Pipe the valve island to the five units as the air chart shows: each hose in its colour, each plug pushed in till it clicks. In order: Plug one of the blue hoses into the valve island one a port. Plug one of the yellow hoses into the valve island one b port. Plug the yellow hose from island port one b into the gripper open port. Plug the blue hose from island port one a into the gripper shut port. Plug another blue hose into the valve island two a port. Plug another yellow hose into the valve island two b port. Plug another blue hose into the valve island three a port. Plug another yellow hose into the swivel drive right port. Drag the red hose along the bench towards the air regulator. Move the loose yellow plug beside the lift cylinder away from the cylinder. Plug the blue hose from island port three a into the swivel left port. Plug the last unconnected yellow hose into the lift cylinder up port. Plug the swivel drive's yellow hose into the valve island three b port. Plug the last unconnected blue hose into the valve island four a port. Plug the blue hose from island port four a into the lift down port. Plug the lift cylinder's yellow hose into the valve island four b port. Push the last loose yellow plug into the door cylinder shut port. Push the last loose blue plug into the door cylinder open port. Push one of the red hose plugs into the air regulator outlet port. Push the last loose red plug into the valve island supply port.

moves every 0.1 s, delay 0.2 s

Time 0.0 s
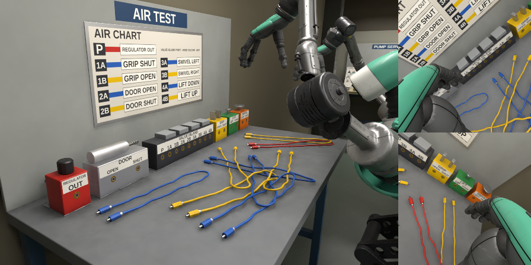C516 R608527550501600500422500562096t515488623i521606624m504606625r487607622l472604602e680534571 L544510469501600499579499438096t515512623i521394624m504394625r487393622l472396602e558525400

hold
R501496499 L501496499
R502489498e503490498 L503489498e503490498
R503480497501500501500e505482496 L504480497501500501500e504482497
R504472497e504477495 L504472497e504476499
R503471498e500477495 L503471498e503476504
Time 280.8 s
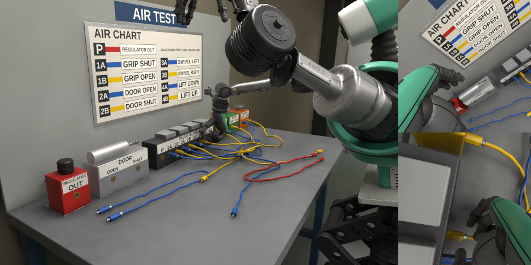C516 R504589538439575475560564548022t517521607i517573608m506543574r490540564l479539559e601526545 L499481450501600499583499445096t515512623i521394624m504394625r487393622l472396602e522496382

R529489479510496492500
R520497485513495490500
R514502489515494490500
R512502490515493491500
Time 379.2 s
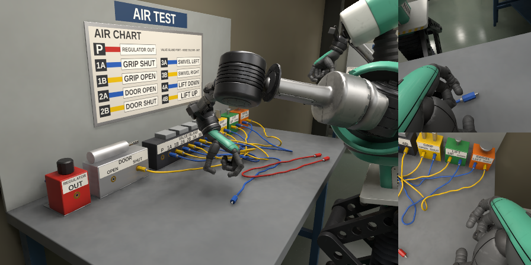C516 R628532566494590456435530570021t516522606i517572608m506543574r490540566l478540559e701539541 L514587438485591462407500536021t517478607i517428607m507456574r490459566l478461559e516514395

L512507497
hold
L500500500
hold
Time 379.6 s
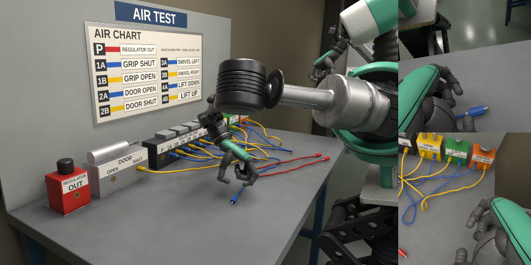C516 R628532566494590456435530570021t516522606i517572608m506543574r490540566l478540559e701540542 L523593435488591461404500529021t517478607i517428607m507456574r490459566l478461559e516517390

hold
hold
L498507497502501499500t500496500i500505501
L496515494504501499500
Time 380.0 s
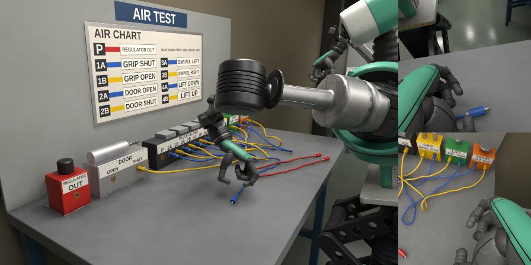C516 R628532566494590456435530570021t516522606i517572608m506543574r490540566l478540559e701540542 L523593435488591461404500529021t517478607i517428607m507456574r490459566l478461559e516518390

L496520493505501499500t500496500
L497521495504501499500
L498518498t500498499i501505498m500500499r500500499
L500512500t500501500i500500499m499500500r500501500
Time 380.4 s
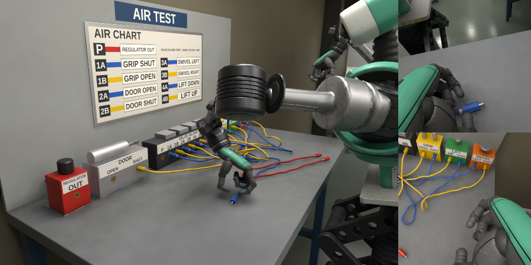C516 R628532566494590456435530570021t516522606i517572608m506543574r490540566l478540559e701540542 L522599433489593466405500530014t517474607i517433608m507456574r490459566l478461559e516520388

L501506500t500500499i500502499
L500502500t500499500i499498500
Lt500499500
Li499498501
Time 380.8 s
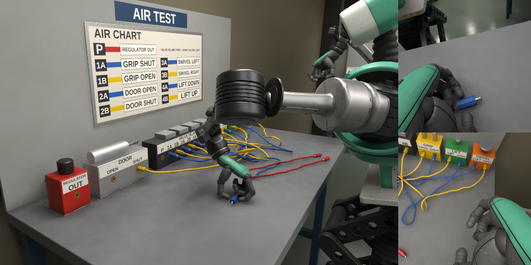C516 R628532566494590456435530570021t516522606i517572608m506543574r490540566l478540559e701540542 L522603433489594467405500531013t517474606i518435607m506456574r490460566l478461559e516522388

Lt500498501i500502501
Lt500495501i500504501
L500500500499500500500
Li500505500
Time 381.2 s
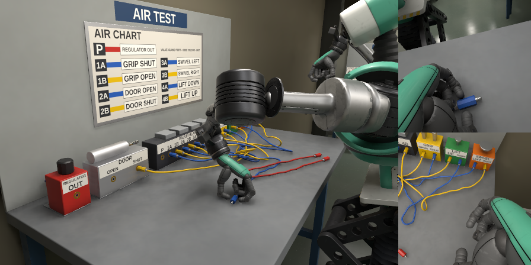C516 R628532566494590456435530570021t516522606i517572608m506543574r490540566l478540559e701540542 L522603433489594467405500531011t517472606i517434608m506456574r490460566l478461559e516522388

Li501505500
L500501499t500498500i501505500
L500501499499500500500i501505500
Lt500501499i500501499
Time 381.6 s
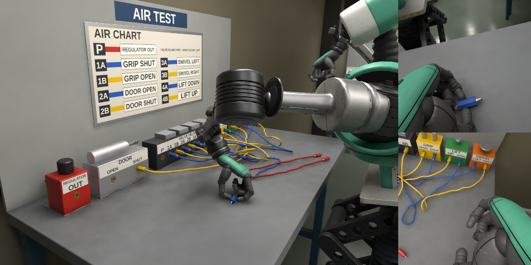C516 R628532566494590456435530570021t516522606i517572608m506543574r490540566l478540559e701540542 L522603433489593466405500531005t517468607i518440608m506456574r490460566l478461559e516522389

L500500500499500501500t501492495i501509494m501500499r500499499l501500499
L500495500t502483490i503516489m501500497r500500497l501500497
L500487500t503480489i504518488
L500482500t502486492i503514492m500500497r500500497
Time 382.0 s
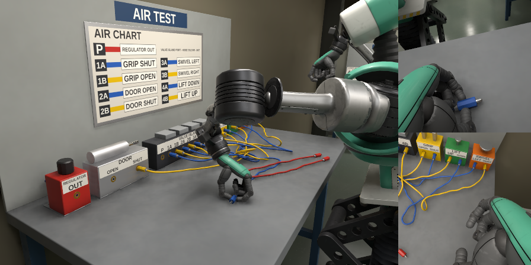C516 R628532566494590456435530570021t516522606i517572608m506543574r490540566l478540559e701540542 L522603433488593465405500531002t518466605i518442607m506456573r490460565l479461559e516522389

L500481500t501490495i502509495m500500497r500500497l501500498
L501488500t501492496i502508496m500500497l500500498
L500495499i501508496m500500497r500500497l500500498
Lm500500497r500499497l500500498
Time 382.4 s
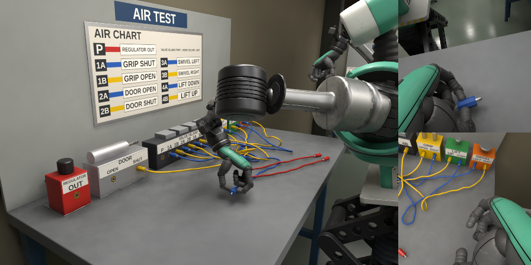C516 R628532566494590456435530570021t516522606i517572608m506543574r490540566l478540559e700540542 L522596433488593465405499531001t518466605i519443607m507456569r490460561l479461556e516520388

hold
Lm500500497r500499498l500499498
L499499499
L492499495500503500500
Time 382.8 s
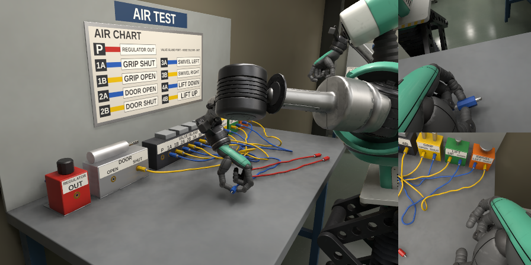C516 R628532566494590456435530570021t516522606i517572608m506543574r490540566l478540559e701540542 L521596433488593465405500531001t518466606i518442607m507456566r490459559l479460553e516520387

L483499490501506500500m500499498r500499499l500499499
L476498485502509500500
L472498482502511501500e503494489
L471498481502512501500r500499499l500499499
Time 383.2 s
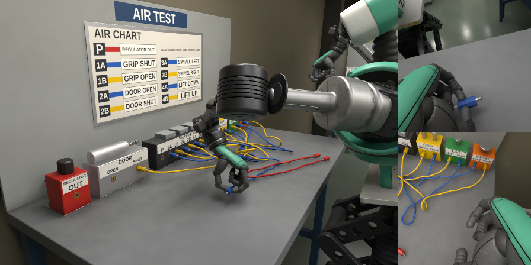C516 R628532566494590456435530570021t516522606i517572608m506543574r490540566l478540559e701540542 L517596431486593467407499536002t518466606i518442607m507456563r490459557l478459552e516520386

L471497482502512501500t501490495i502510495
L471498482502512501500t501488493i502512493r499499499
L470497482502512501500t501490495i502510495
L470497481502512501500t501492495i501509495
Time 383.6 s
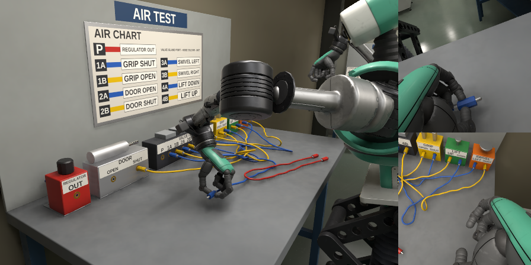C516 R628532566494590456435530570021t516522606i517572608m506543574r490540566l478540559e701539541 L505595423481594473414497551002t518466606i519442607m507455563r490458556l478458551e517518382

L470497481502511501500t501492496
L471498481502511501500t501491495i501510494
L472498482502511501500t501492496i501509495
L476498485501510501500
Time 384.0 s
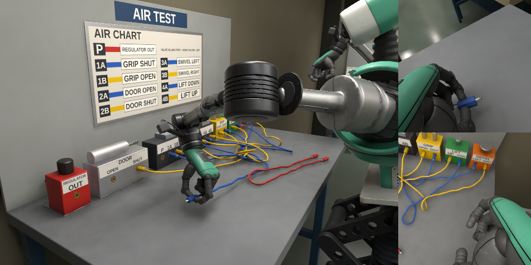C516 R628532566494590456435530570021t516522606i517572608m506543574r490540566l478540559e701539541 L492594416476595480424494564002t518466605i519442607m507455563r489457556l478458551e519518377

L482498489501508501500
L490499494
hold
hold
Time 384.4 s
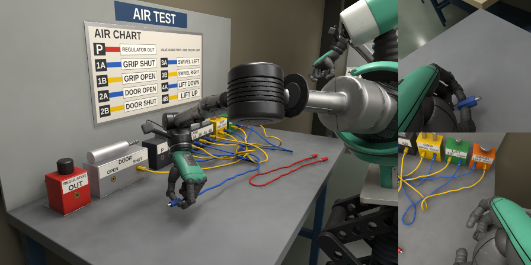C516 R628532566494590456435530570021t516522606i517572608m506543574r490540566l478540559e701539541 L483594411473595486433492573002t518466605i518442607m507455563r489457556l478458551e520518373

hold
hold
hold
hold
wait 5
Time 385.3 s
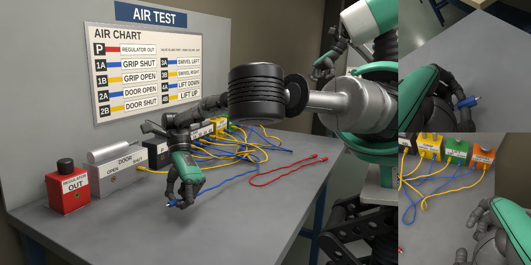C516 R628532566494590456435530570021t516522606i517572608m506543574r490540566l478540559e701539541 L482594410473595485433492574002t518466605i518442607m507455563r489457556l478458551e520518373

hold
hold
hold
hold
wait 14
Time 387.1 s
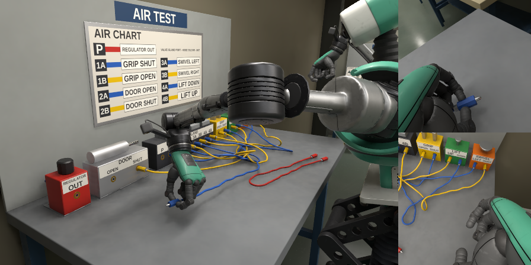C516 R628532566494590456435530570021t516522606i517572608m506543574r490540566l478540559e701539541 L482594410473595485433492574002t518466605i518442607m507455563r489457556l478458551e520518373

hold
hold
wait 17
L489499497499505499500
L477498494499511499500
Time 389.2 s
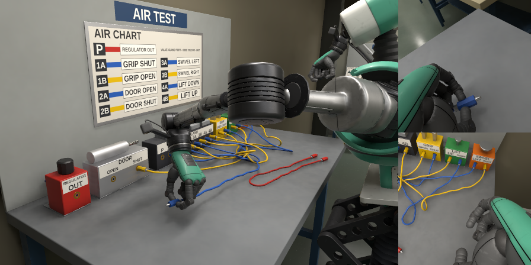C516 R628532566494590456435530570021t516522606i517572608m506543574r490540566l478540559e701539541 L482594410473595485433492574002t518466605i518442607m507455563r489457556l478458551e520518373

L467498491498514500500e498497507
L463498490498516501500t500491495i502510494e499495506
L462497490497517501500
L464497492497518501500t501488494i503512493
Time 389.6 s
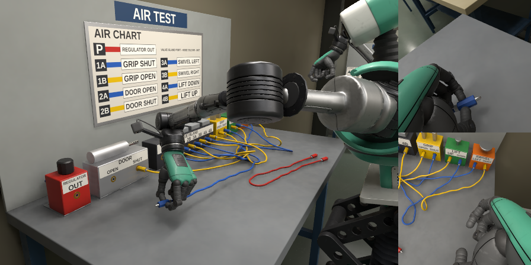C516 R628532566494590456435530570021t516522606i517572608m506543574r490540566l478540559e701539541 L474594409472595488442494581002t518466605i518442607m507455563r489457556l478458551e519518374

L470497499498519501500t501486492i503515491
L478498506498520502500t502484490i504516489e500504499
L486498514499520503500t502481489i504518488e500504498
L492499518499519503500t502479487i504520486
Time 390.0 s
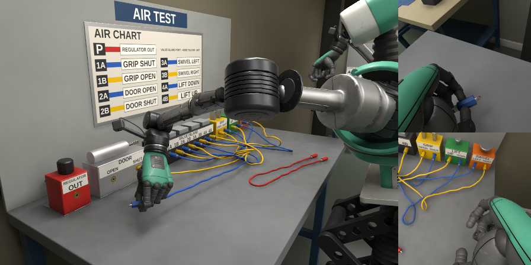C516 R628532566494590456435530570021t516522606i517572608m506543574r490540566l478540559e701539542 L460593406469595492465496593001t518465605i519443607m507455563r489457556l478458551e519517377

L495499521499520503500
L496499522499520502500e500504498
L496499522500520502500e500507496
L495499521500520503500e501504495
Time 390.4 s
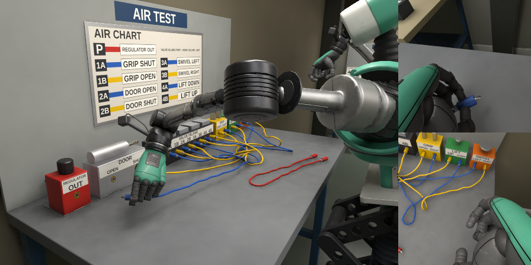C516 R628532566494590456435530570021t516522606i517572608m506543574r490540566l478540559e701539541 L456592412465594499489497599001t518465605i519443607m507455563r489457556l478458551e519518377

L495498521500520503500e501499497
L496499521500520502500e501500497
L495499521501520502500e501504495
L494499521501519503500e501505495
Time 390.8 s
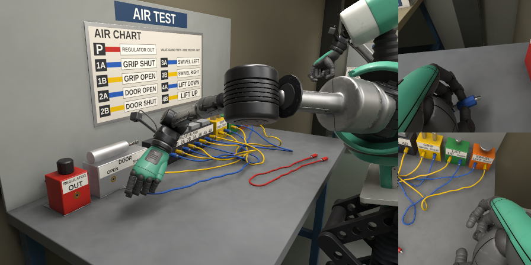C516 R628532566494590456435530570021t516522606i517572608m506543574r490540566l478540559e701540542 L453592423463592510521498598001t518465605i519443607m507455563r489457556l478458551e519519376

L489502522501517503500
L483505524501513502500
L481506520500508501500
L483506514
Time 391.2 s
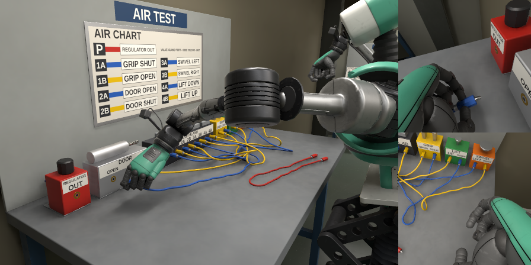C516 R628532566494590456435530570021t516522606i517572608m506543574r490540566l478540559e700540542 L451592432464591521546498589001t518465605i519443607m507455563r489457556l478458551e519521376

L490504507
L496501502
hold
hold
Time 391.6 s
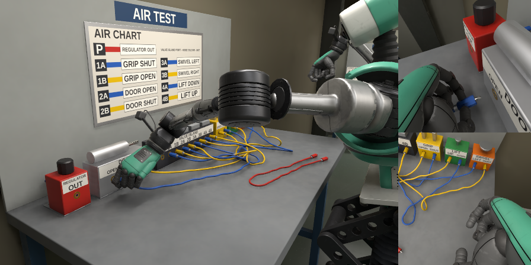C516 R628532566494590456435530570021t516522606i517572608m506543574r490540566l478540559e700540542 L444594439465591523552499585001t518465605i519443607m507455563r489457556l478458551e517522382

L507499495
L513500491
L515500489
L513500491
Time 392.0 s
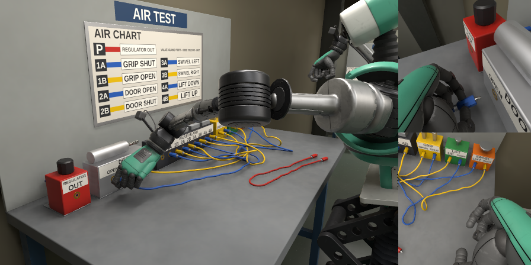C516 R628532566494590456435530570021t516522606i517572608m506543574r490540566l478540559e700540542 L445594439465591523552498585001t518465605i519443607m507455563r489457556l478458551e517522381

L508500494t502484491i503517489r500499499
Lt501488494i502513492m500499498l500500499
Lt501493496i501509495
Lt501492495i502510494m500500499
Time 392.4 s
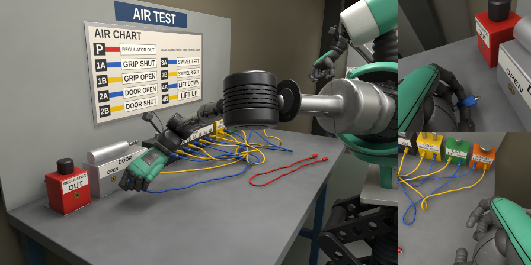C516 R628532566494590456435530570021t516522606i517572608m506543574r490540566l478540559e700540542 L450594435465591523552498585001t518465605i519443607m507455563r489457556l478458551e518522376

Lt501489494i502512493m500500501l501500501
Lt501486492i503515491
Lt501484491i501517489
Lt502482489i501518487
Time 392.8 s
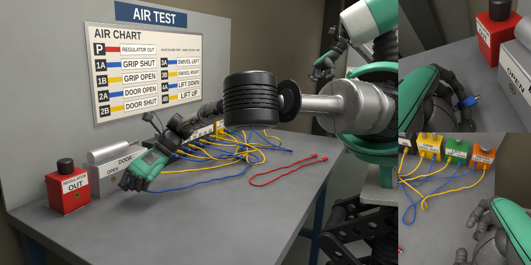C516 R628532566494590456435530570021t516522606i517572608m506543574r490540566l478540559e700540542 L450594435465591523552498585002t519465605i520442607m507455561r490457555l478458550e518522376

Lt502480488i504520486
hold
Lt502477486i505522485
hold
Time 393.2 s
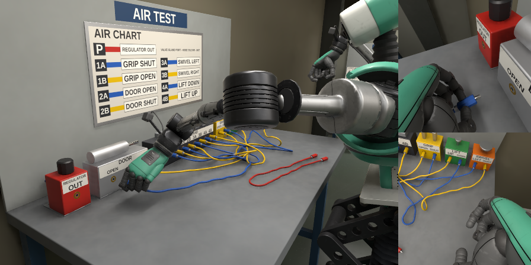C516 R628532566494590456435530570021t516522606i517572608m506543574r490540566l478540559e700540542 L450594435465591523552498585001t519465605i519443607m507454562r490456555l478458551e518522376

hold
hold
L495500504499502499500
L489500507497504498500
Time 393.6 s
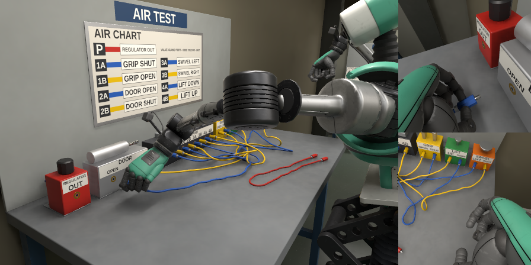C516 R628532566494590456435530570021t516522606i517572608m506543574r490540566l478540559e700540542 L450594435465591523552498585001t519465605i519443607m507454562r490456555l478458551e518522376

L485501510496505498500t502479488i505520486
L485501510496506498500t502478487i505521485
L487500508497505498500t502477486i505522484
L491500506498504499500
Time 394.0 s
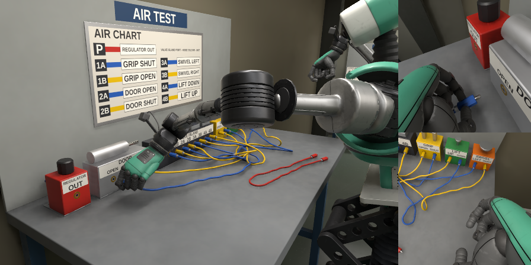C516 R628532566494590456435529570021t516522606i517572608m506543574r490540566l478540559e700540542 L447595437467592522555500584001t519465605i519443607m507454562r490456555l478458551e517522380

hold
hold
L499499500
hold
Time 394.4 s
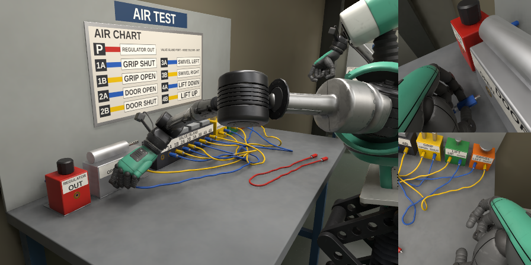C516 R628532566494590456435530570021t516522606i517572608m506543574r490540566l478540559e700540542 L443595440471593520560502580001t519465606i519443607m507454562r490456555l478458551e516522384

hold
L500500499499500500500
hold
hold
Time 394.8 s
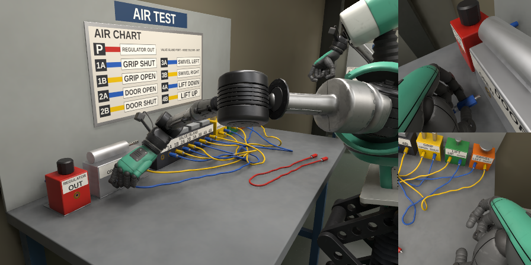C516 R628532566494590456435530570021t516522606i517572608m506543574r490540566l478540559e700540542 L442595440470593520560502580001t519465606i519443607m507454562r490456555l478458551e516522384

L498500501498500497500
L496499502497500494500
L495499504497500494500
L495500504
